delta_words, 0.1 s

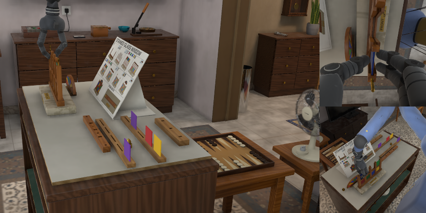R -480 396 1773, -6 100 -2, -92 -7 -38, 13, tips 0 -18 176, 15 17 178, -15 18 178. Base. Camera 610, 1 34 94, 100 -4 0

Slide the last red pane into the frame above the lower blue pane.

R up 4 open 1t500500500i500500500m500500500 B500500500
